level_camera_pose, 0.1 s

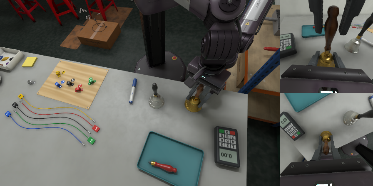R 147 475 256, 0 100 0, -73 0 68, 31. L 145 574 252, -63 45 -64, -71 0 70, 46. Camera 618, -13 87 47, 99 15 0
R537619314500600500427500568031 L536643313437545436429500570046

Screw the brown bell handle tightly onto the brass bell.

R537619314500600500427500568019 L536644313438545436428500570043
